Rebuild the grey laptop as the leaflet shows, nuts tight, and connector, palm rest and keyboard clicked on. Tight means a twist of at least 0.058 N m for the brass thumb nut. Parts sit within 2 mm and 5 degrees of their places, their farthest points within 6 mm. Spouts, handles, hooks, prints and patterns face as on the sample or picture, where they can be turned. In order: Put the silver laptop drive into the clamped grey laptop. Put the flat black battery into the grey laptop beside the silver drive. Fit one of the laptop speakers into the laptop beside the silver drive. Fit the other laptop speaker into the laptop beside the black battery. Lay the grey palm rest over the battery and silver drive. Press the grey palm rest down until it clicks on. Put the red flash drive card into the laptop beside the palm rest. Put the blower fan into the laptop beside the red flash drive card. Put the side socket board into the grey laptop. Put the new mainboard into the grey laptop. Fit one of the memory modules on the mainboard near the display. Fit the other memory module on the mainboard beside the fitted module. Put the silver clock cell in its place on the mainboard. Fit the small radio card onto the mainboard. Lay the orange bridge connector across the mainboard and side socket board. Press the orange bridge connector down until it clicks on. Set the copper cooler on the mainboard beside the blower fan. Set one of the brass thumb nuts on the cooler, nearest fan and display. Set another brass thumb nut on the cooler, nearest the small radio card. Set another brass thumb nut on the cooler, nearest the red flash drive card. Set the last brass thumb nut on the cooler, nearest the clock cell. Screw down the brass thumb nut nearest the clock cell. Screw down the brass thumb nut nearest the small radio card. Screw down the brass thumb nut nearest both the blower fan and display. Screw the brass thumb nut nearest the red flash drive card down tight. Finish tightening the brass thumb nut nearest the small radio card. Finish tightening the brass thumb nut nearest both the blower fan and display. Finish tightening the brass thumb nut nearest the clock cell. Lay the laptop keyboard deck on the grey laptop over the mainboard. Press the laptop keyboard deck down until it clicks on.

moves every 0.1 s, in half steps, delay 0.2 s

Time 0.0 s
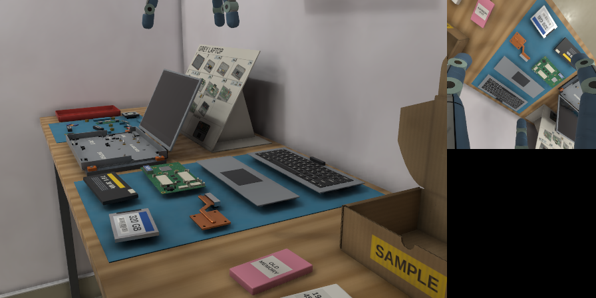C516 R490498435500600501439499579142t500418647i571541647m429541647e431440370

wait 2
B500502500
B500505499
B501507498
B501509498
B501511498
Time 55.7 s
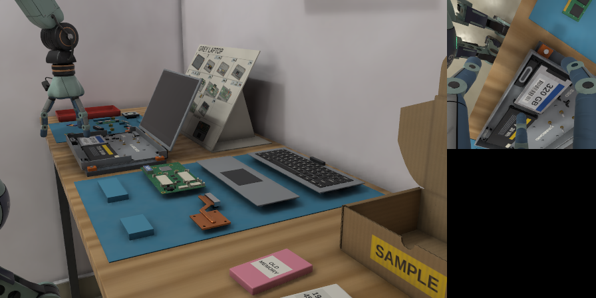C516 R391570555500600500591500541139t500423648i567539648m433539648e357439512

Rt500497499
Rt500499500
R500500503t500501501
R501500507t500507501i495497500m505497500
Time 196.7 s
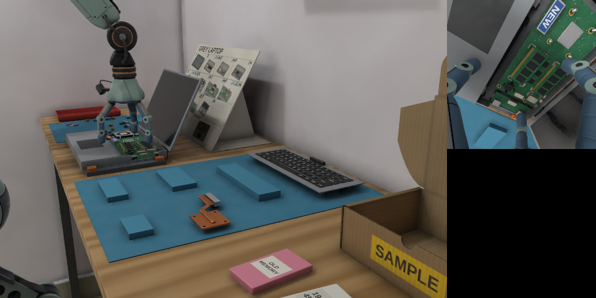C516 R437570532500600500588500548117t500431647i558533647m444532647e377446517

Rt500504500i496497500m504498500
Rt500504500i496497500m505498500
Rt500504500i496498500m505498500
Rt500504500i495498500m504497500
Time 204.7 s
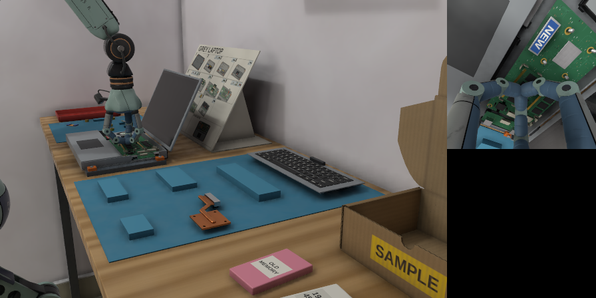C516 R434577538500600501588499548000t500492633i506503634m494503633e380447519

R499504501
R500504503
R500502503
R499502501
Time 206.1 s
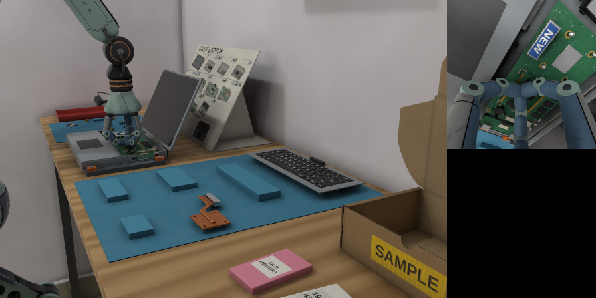C516 R433579539501600501588499548000t500492631i507502632m494503632e381448520

R496512496
R496514496
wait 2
R499514496
R500514497
R501514499
R500514500
R496514501
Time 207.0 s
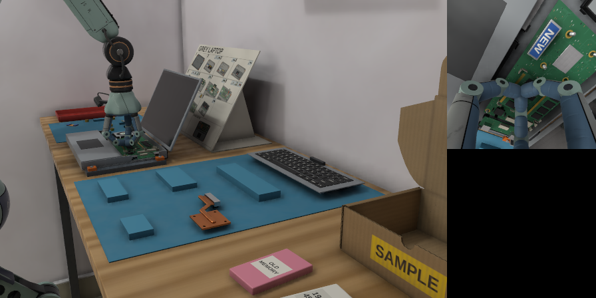C516 R433579539501600501588499548000t500492631i507502631m494503631e381448520

hold
R494514497m502499500
hold
R497514497t500500501
hold
R499514499
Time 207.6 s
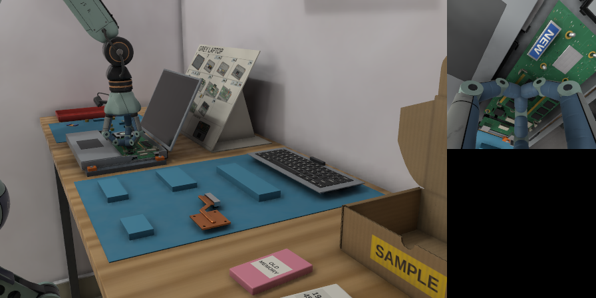C516 R433579539501600501588499548000t500491631i507502631m494503631e381448520

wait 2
R497510497
R497506497i498499500
R497498500t500497501i501500500m498501500
R496490501t500493501i507504501m492505501
R496486504t500490501i511506501m488507501
R497488506m491506501
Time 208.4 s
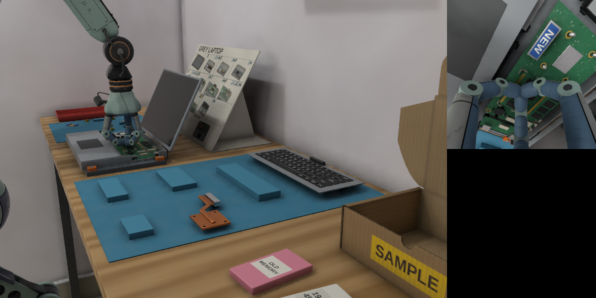C516 R433579539501600501588499548002t500489632i508503632m493503632e380448520

Rt500497501i505503501
Ri501501500m499501500
hold
Ri499500500m501499500
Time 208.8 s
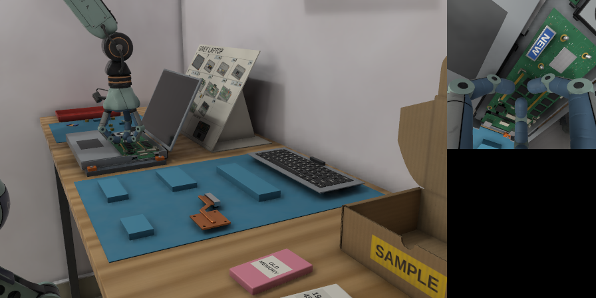C516 R432577539501600501588499548022t500481633i517508633m483510633e379447520

R500498500t500501500
R500494500i499500500m501499500
R500488500m501500500
R500480500m501500500
R500474500499500501500i499500500m501500500
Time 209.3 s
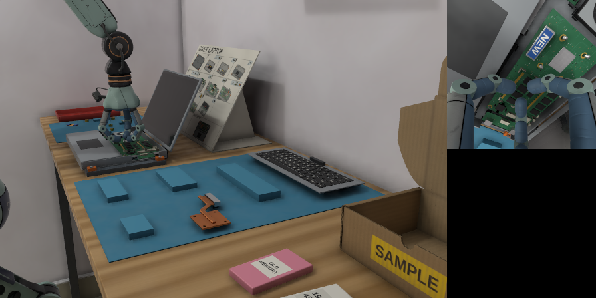C516 R432575539500600501588499548020t500482633i516508633m484509633e378446519

R500474500
R501482501
R500490500
hold
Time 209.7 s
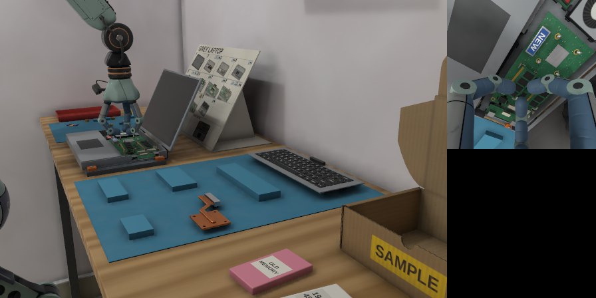C516 R432570540500600500588500548019t500482633i515508633m485509632e375445518

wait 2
Rt500498502i502501502m498501502
Rt500484511i514508511m486508511
Rt500462516i534520516m466520517
Rt500450512i548528512m452528512
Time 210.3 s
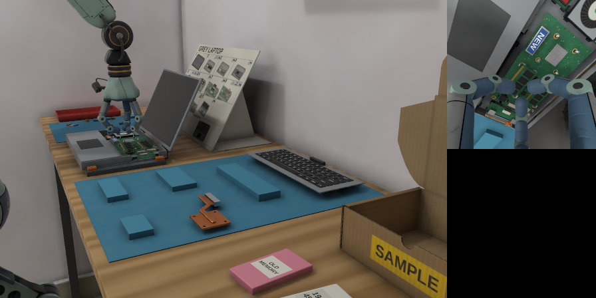C516 R432570539500600500588500548027t500478637i519511637m481511636e375445518

Rt500457503i542524502m458524502
Rt500472497
Rt500486497i510506497
Rm497502499
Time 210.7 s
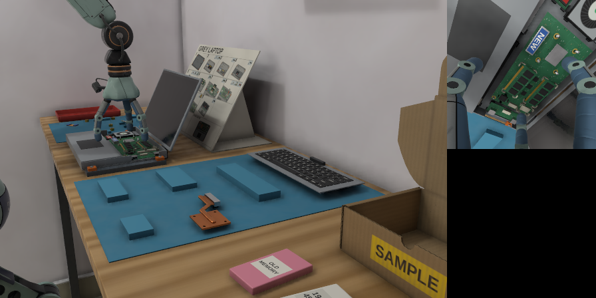C516 R432570539500600500588500548139t500424648i568539648m432539648e375445518

hold
Rt500508500i496498500m505497500
Rt500506500m505497500
R500502500t500505500i496498500m504498500
R501502499500502500500t500503500i497498500m504498500
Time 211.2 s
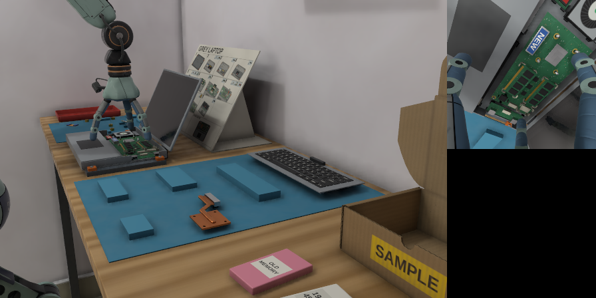C516 R432570539500600500588500548138t500424647i568539647m433538647e375445518

R501502499i497498500m504498500
Ri497498500m504498500
R500502500t500502500i497498500m503498500
R501502499500502500500t500502500i497498500m503498500
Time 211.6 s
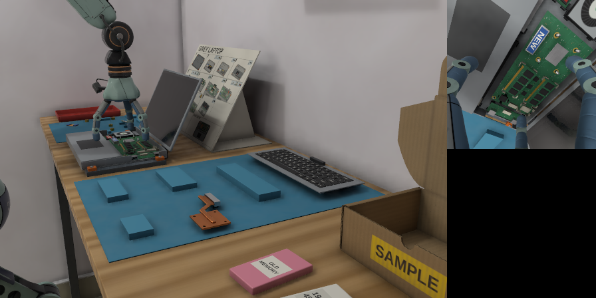C516 R432570539500600500588500547129t500427647i564537647m438536647e375445518

R501502499t500503500i497498500m503498500
R501502499t500503500i497499500m503498500
Rt500503500i497499500m503498500
R500502500500502500500t500503500i497499500m504498500
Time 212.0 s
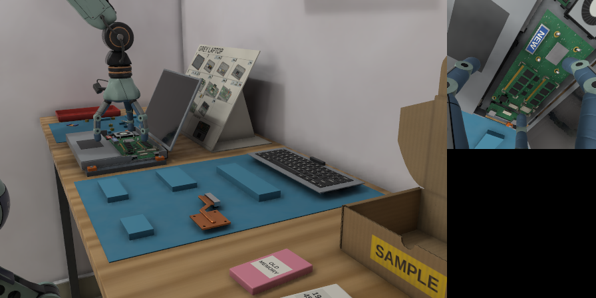C516 R433571539500600500589500546121t500430647i560534647m442534647e376445518

R500502500t500503500i497498500m504498500
R501502499t500503500m504498500
R500502497t500499500i497498500m504498500
R500502497500502500500t500497500m504498500
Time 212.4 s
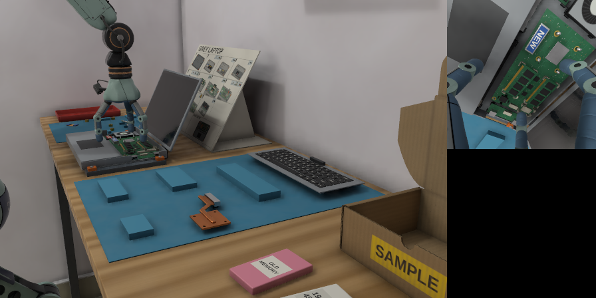C516 R433571539500600500589500545113t500434647i557533647m446531647e376445518

R501502499i497498500m504498500
Ri497498500m504498500
R500502500i497498500m504498500
R500502500500502500500i497498500m504497500
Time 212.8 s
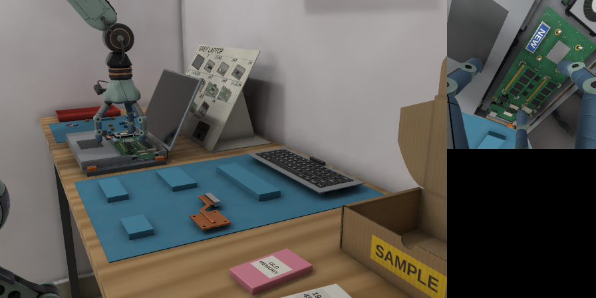C516 R433571539500600500589500545109t500432647i553531647m450529647e376445518

R501502499i497498500m504497500
R501502499i497498500m504497500
R500502500500502500500i497498500m504498500
R499502499i497498500m504498500
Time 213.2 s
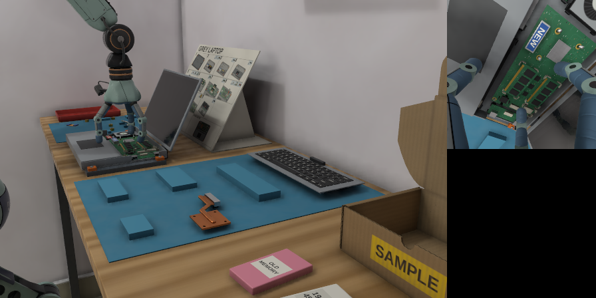C516 R433572538500600500590500544103t500431647i550529647m455526647e377446518

R500502497i496498500m504498500
R501502499m504497500
R501502499500502500500i496498500m504497500
Ri496498500m504497500
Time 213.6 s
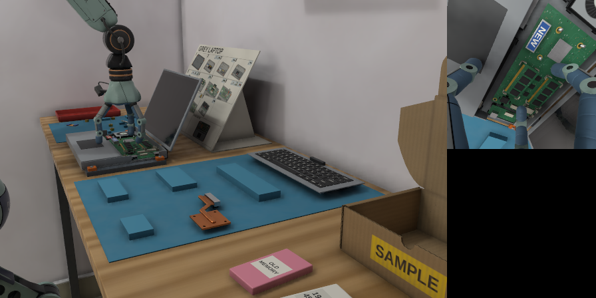C516 R433572538500600500590500543097t500431647i546527647m460523647e377446518

R500502500i496498500m505498500
R500502500i496498500m505498500
R501502499500502500500i496498500m505498500
Ri496497500m505497500
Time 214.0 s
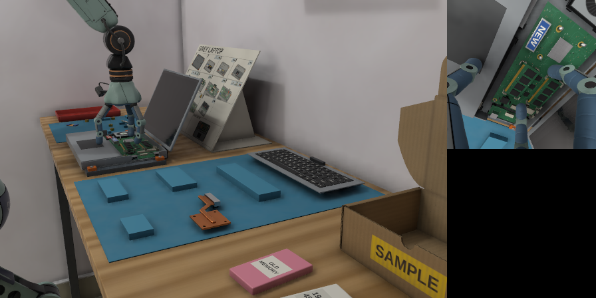C516 R433573538500600500591500542090t500431647i542524647m465521647e377446518

R500502500i496497500m505497500
R500502500i495497500m505497500
R501502499500502500500i495498500m505497500
Ri495497500m505497500
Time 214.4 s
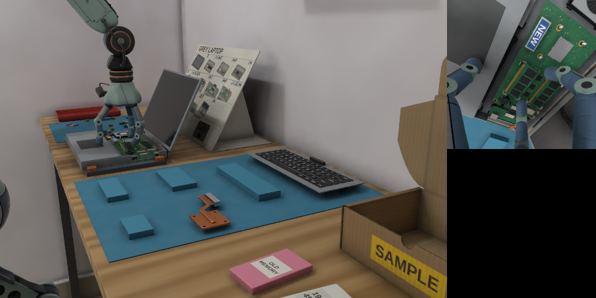C516 R433573538500600500591500541081t500431647i537521647m470517647e378446518

R501502499i495497500m505497500
Ri495497500m505497500
R500502500500502497500i495497500m505497500
R500502500i495497500m505497500
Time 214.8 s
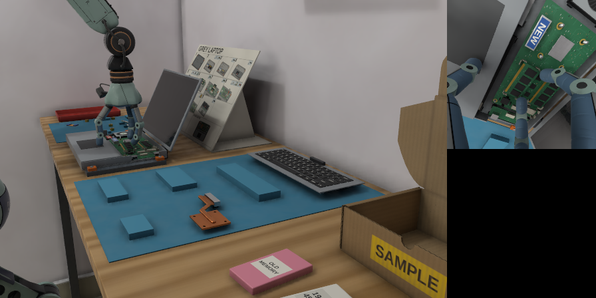C516 R434573538500600500591500541073t500431647i531518647m476514647e378446518

R501502499500502500500i495497500m505497500
R501504499i495497500m505497500
Rt500501500i495497500m505497500
R499504499i495497500m505497500
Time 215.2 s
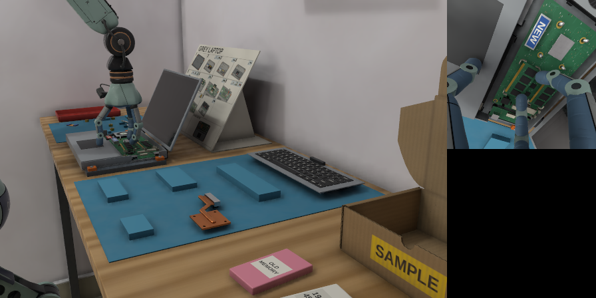C516 R434574537500600500592500539064t500431647i526515647m482511647e378446518

R500504497i495497500m505497500
R501506499501502499500i495497500m505497500
Ri495497500m505497500
Rt500501500i494497499
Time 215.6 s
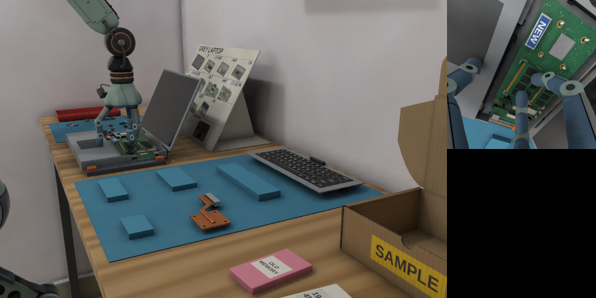C516 R434574537499600500592500538055t500431647i520511647m488507647e378446519

Ri494497499
R500504500500500497500i495497499m501499499
Ri496497500
Ri496498500
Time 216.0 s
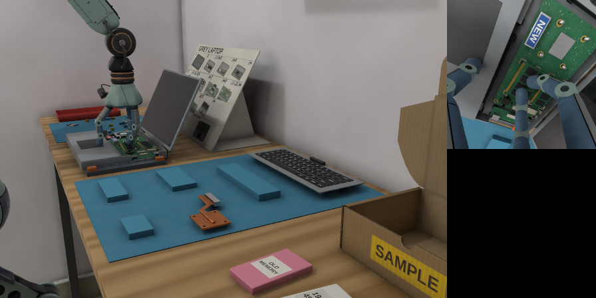C516 R434574537499600500592501538047t500431646i513508646m491505647e379447519

Rt500503500i498499500
R500506500t500515500i496498497m505497497
R500508500t500520500i491495494m511494494
R501500501500500500500t500525500i486492491m515491490
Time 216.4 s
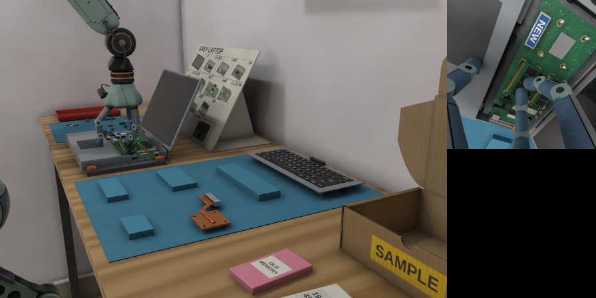C516 R434574537499600500592501538043t500432646i510506646m492504646e379447519

R504500502501500499500t500523501
Rt500514499i486494493m511496493
R503502500502500496500t500512499
Rt500510499m510498494
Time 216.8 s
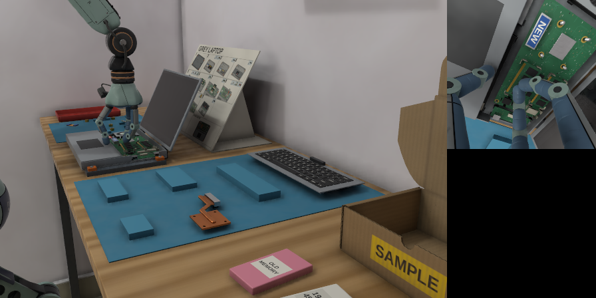C516 R434573537498600500592502538024t500452646i507500643m496497643e379447519

Rt500508499i488497493m510499494
Rt500507499i489497493
Rt500506499m510499494
Ri490498494
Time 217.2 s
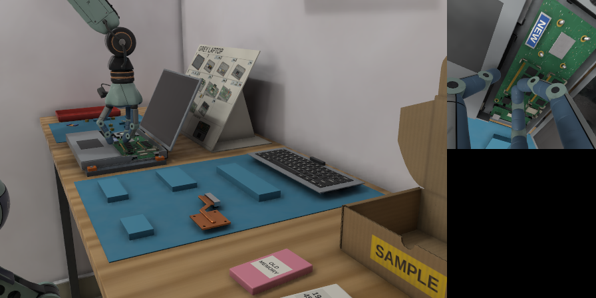C516 R434574537499600500592501538019t500460645i506498643m495496642e378446518

R500502500500498497500t500503500m509500494
R499500499501494499500t500501502i507507504m493509504
R499502499500492500500t500501502
R499502499500492500500t500502502
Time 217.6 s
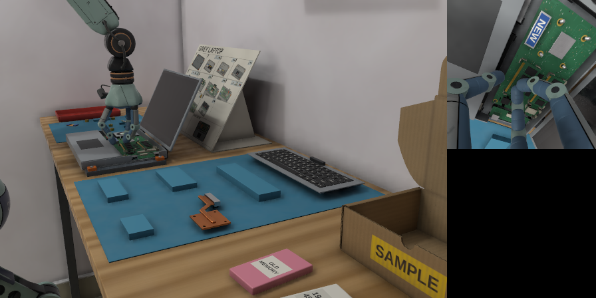C516 R434574537500600500592500540016t500465645i506499643m493497643e378446518

R499504499500490500500t500504501i503503502
R499504496500490500500t500505500i500501501m500501501
R500502497500492500500t500506500
R499502499500492500500t500506500i498500500
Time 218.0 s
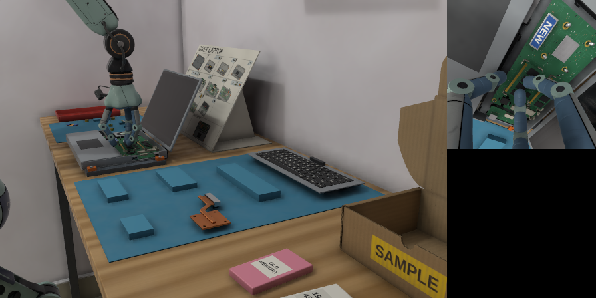C516 R434575536500600500589500546022t500469647i512505647m488505646e379447518

R499502499t500506500m502500500
R501504499500502500500t500506500m500501500
R503504500500504500500t500506500i499500500
R503502503t500506500
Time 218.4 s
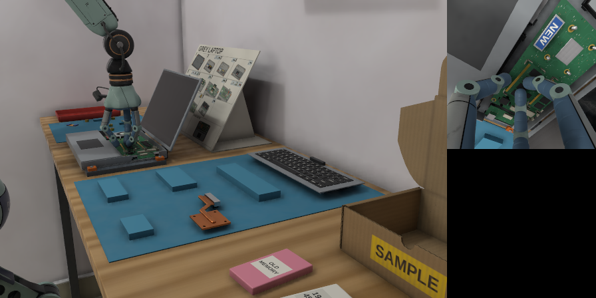C516 R434575536500600500587500549015t500476647i510505646m489505647e379447518

Rt500506499
R499502501t500506500i500501501m500501501
R497502500t500505500m500501500
R496504498t500505500
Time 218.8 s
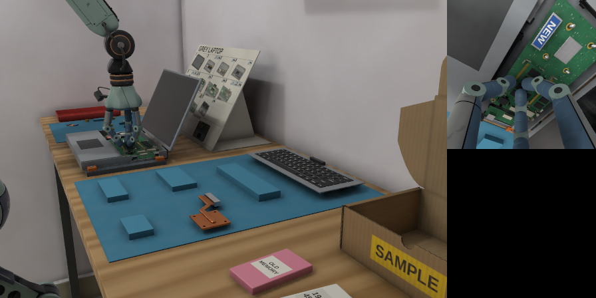C516 R434575536500600500588500548009t500484646i508504646m489505646e379447519

R499504499t500502499i498499499m503499499
R501502499t500506497i492495496m510495496
Rt500510495i487492492m515491492
Rt500510495i486492491m515491491
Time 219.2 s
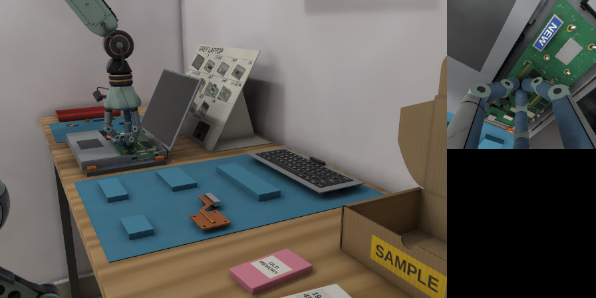C516 R434575536500600500588500548002t500489645i506503645m492505645e379447518

Rt500506497i491496494m510495494
Rt500497502i504503502m497502502
Rt500499501i500501500m501500500
R500498500
R500496500t500498501i504503501m496503501
R504490499t500493501i508505501m492505501
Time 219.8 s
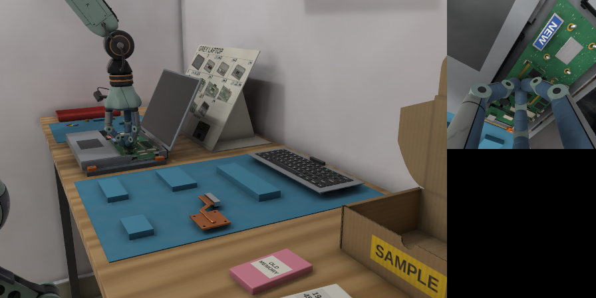C516 R434575536500600500588500548001t500490646i507503645m493503646e379447518

R509484495m493505501
R512484489t500496500
R516486485
R516488488
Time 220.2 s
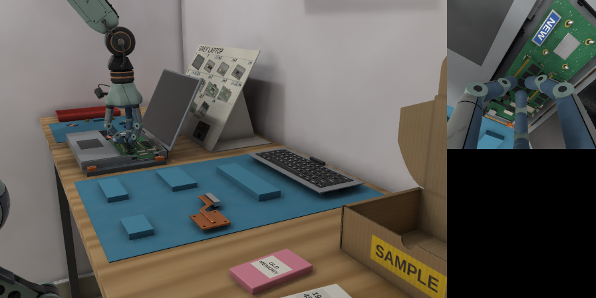C516 R435572535500600500588500548017t500483647i514508646m486508647e378446518

R513490491
R507496493
hold
R500500500
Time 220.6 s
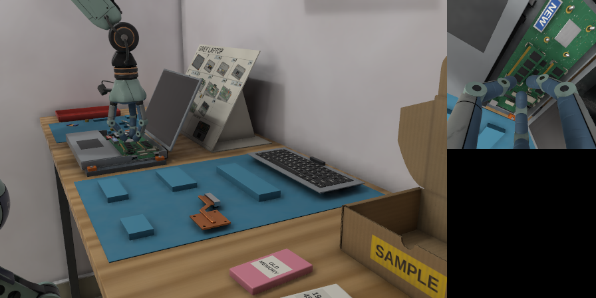C516 R438570533500600500588500548018t500483647i515508646m485508647e378446517

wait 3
R500498500
R500496500
R500496500
hold
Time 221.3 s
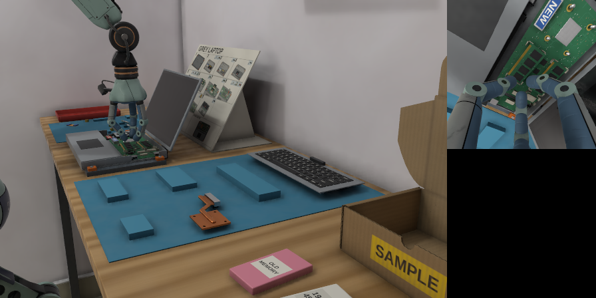C516 R438570533500600500588500548018t500483647i515508646m485508647e378446517

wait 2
Rt500496502i504503502m496502502
Rt500479505i518511505m482511505
Rt500457505i538522505m462522505
Rt500446499i548528499m452528499
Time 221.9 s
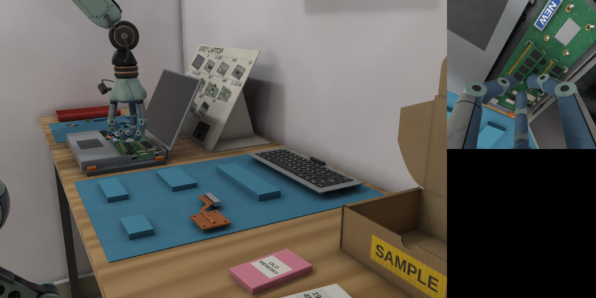C516 R438570533500600500588500548031t500476649i520511649m480511649e378446517

Rt500460495i539523494m461523494
Rt500475494i522513494
hold
hold
